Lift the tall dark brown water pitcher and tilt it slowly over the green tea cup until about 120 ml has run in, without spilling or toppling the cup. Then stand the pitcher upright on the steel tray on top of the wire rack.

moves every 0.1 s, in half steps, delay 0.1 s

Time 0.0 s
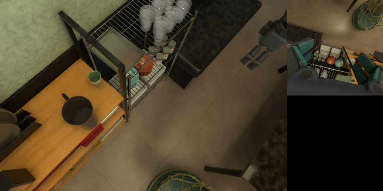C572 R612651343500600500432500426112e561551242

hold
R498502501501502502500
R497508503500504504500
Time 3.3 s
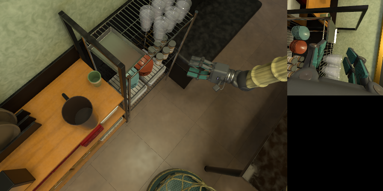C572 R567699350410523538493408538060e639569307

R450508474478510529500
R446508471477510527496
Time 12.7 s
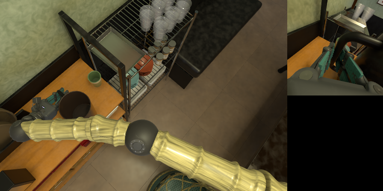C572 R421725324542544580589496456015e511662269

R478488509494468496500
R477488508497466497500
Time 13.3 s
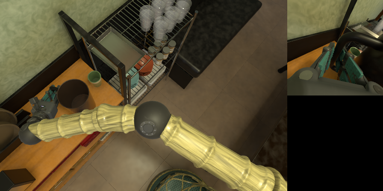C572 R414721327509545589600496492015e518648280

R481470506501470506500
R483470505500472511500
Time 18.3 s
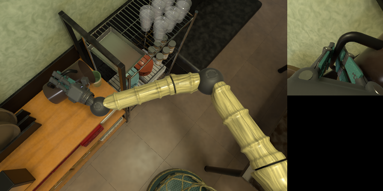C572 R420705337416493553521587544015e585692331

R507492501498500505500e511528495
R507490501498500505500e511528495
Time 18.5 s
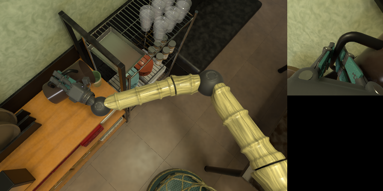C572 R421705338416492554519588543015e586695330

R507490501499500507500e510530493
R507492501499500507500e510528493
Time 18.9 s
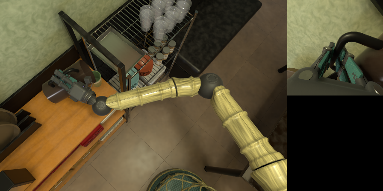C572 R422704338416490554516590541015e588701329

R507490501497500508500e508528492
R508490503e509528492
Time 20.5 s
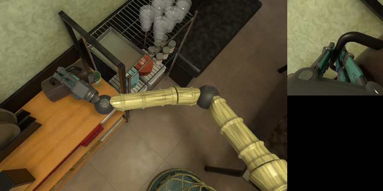C572 R425701340417485554508592538015e591719322

R501494497499500503500
hold
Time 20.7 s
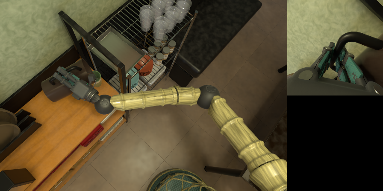C572 R425701340417485554508592537015e591719322

R501496497
hold
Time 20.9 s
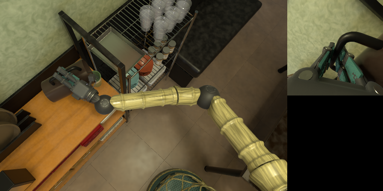C572 R425701340417485554508593537015e591719322

R502494499
R502494499501500502500
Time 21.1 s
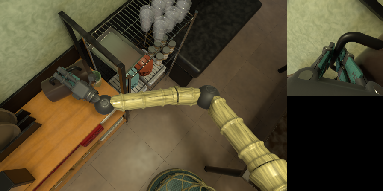C572 R425701340417485554508593537015e592719322

hold
hold
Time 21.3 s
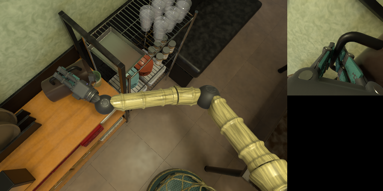C572 R425700340417485554507593537015e592719322

hold
hold
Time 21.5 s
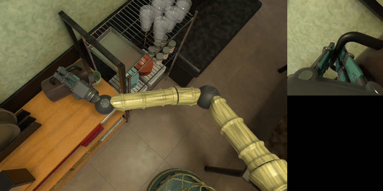C572 R425700340417485554508593537015e592719322

hold
R501494497
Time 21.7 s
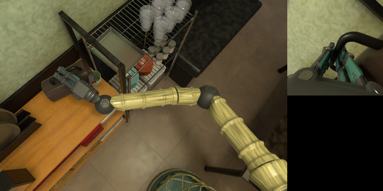C572 R425700340417485554507593537015e592719322

hold
R501494497
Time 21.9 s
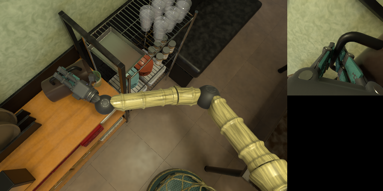C572 R425700340417485554508593537015e592719322

hold
hold
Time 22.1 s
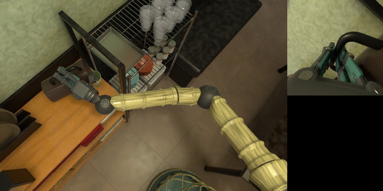C572 R425700340417485554507593537015e592719322

hold
hold
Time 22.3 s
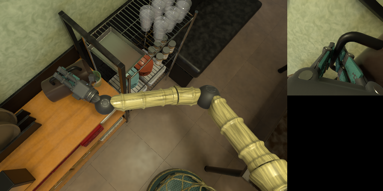C572 R425700340417485554507593537015e592719322

hold
hold
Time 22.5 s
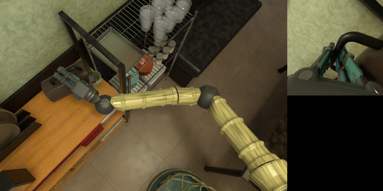C572 R425700340417485554507593537015e592719322

hold
hold
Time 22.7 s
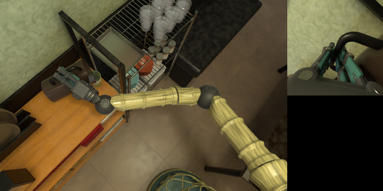C572 R425700340417485554507593537015e592719322

hold
hold
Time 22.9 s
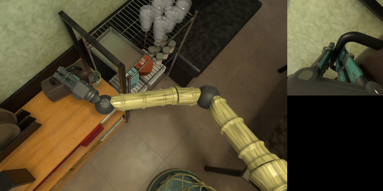C572 R425700340417485554507593537015e592719322

R502496499499500503500
R502494499
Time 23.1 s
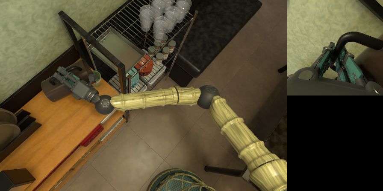C572 R425700340418485554507593537015e592719322

hold
R502494499501500502500
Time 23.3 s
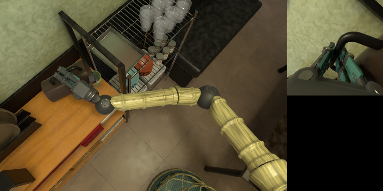C572 R426700340418485554507593537015e592719322

R502494499
R502494499499500503500
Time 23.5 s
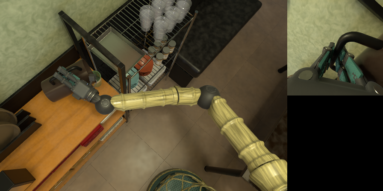C572 R426700340418484554507593537015e592719322

hold
R502496499
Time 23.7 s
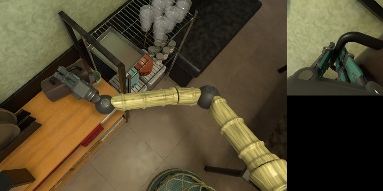C572 R426700340418484555506593536015e592719322

R502496499501500502500
hold
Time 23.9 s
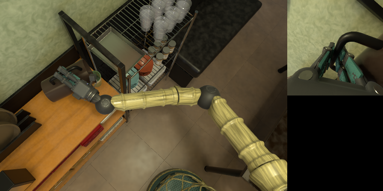C572 R426700340418484555506593536015e592719322

hold
hold
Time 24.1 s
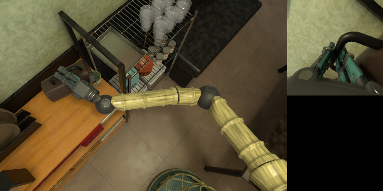C572 R426700340418484554506593536015e592720322

hold
hold
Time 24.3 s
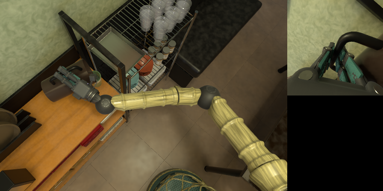C572 R426700340418484554506593536015e592720322

hold
hold
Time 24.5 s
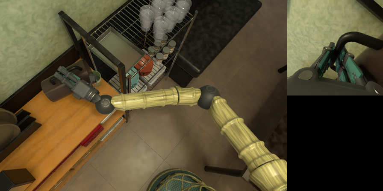C572 R426700340418484554506593536015e592720322

hold
hold
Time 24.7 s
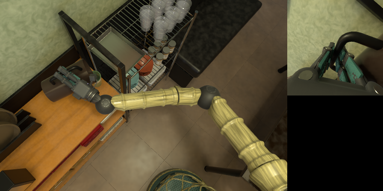C572 R426700340418484554506593536015e592720322

hold
hold
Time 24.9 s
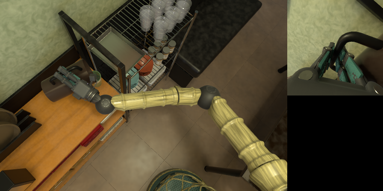C572 R426700340418484554506593536015e592720322

hold
hold
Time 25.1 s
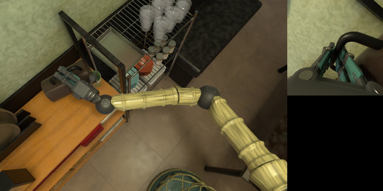C572 R426700340418484554506593536015e592720322

hold
hold
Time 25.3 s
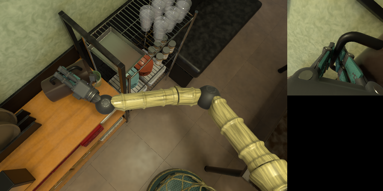C572 R426700340418484554506593536015e592720322

hold
hold
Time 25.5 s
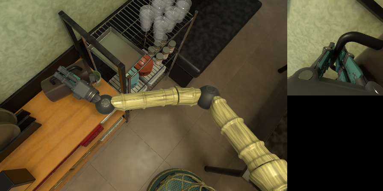C572 R426700340418484554506593536015e592720322

hold
hold
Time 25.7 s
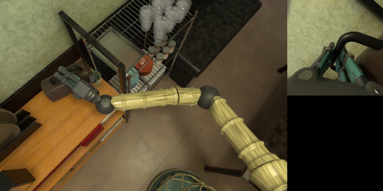C572 R426700340418484554506593536015e592720322

hold
hold
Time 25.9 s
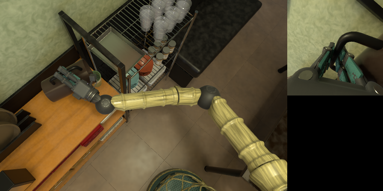C572 R426700340418484554506593536015e592720322

hold
hold
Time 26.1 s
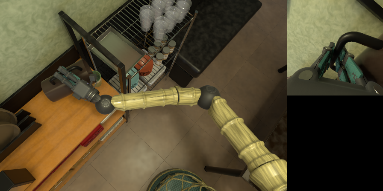C572 R426700340418484554506593536015e592720322

hold
hold
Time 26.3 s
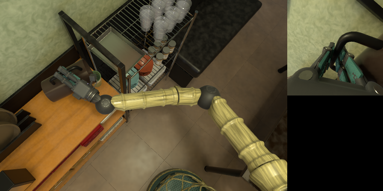C572 R426700340418484554506593536015e592720322

hold
hold
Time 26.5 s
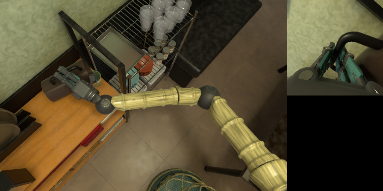C572 R426700340418484554506593536015e592720322

hold
hold
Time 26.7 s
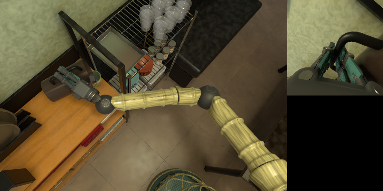C572 R426700340418484554506593536015e592720322

hold
R497498497500500500500
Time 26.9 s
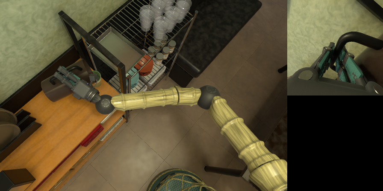C572 R426700340418484554506593536015e592720322

R494500496501500497500
R491504493504500494500
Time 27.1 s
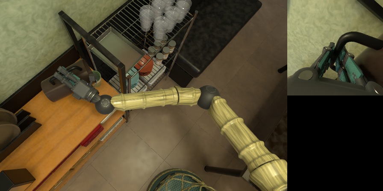C572 R425700340418485555507593537015e592719322

R488508492507500491500
R484512489508500488500
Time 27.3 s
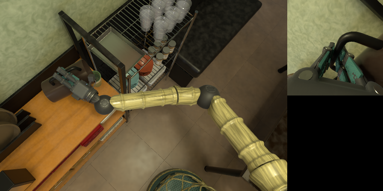C572 R424701339417487554511592539015e591718322

R482514488507498486500
R479512487507498486500
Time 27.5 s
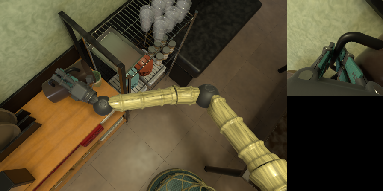C572 R422703338416490554516590541015e589716323

R479508487508500483500
R479506487509500481500
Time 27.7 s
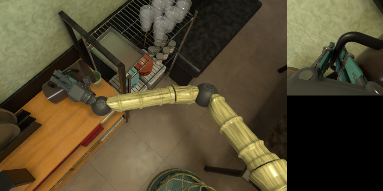C572 R420705337416494553521587544015e587713324

R479500487511500480500
R478500485513500479500
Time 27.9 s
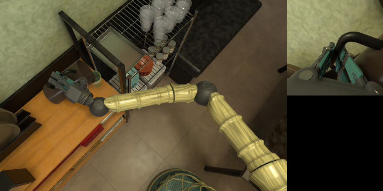C572 R418705336415497553527584547015e586711324

R477498486512500477500
R477496488513500475500
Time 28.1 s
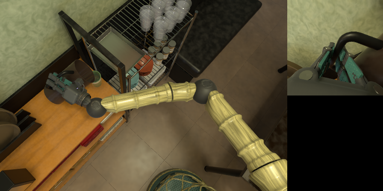C572 R416706335416502553534579551015e583707325

R480496489513498475500
R482498488515498474500
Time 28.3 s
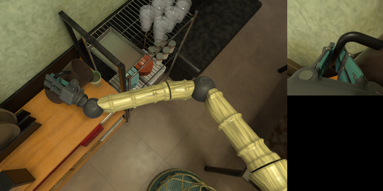C572 R413706333416508554541573554015e580702326

R483500486514500472500
R488500481514500472500
